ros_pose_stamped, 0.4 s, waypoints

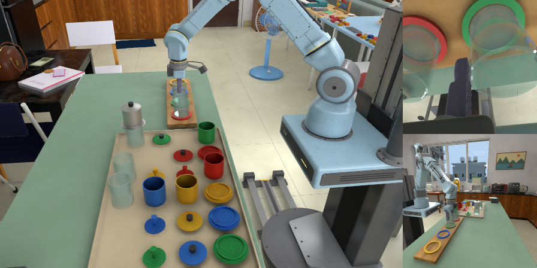R 548 -246 914, 1 0 -100, -2 -100 0, 57. Base. Camera 587 881 1428, -9 -84 -54, -99 11 0
pose: {position: {x: 0.5483, y: -0.2464, z: 0.9142}, orientation: {x: -1.000, y: 0.010, z: -0.003, w: 0.001}}
gripper: {position: 0.0572}
base: {forward: 0.0000, left: 0.0000, turn_left: 0.000}

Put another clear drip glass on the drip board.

pose: {position: {x: 0.5478, y: -0.2461, z: 0.9049}, orientation: {x: -1.000, y: 0.010, z: -0.003, w: 0.000}}
gripper: {position: 0.0479}
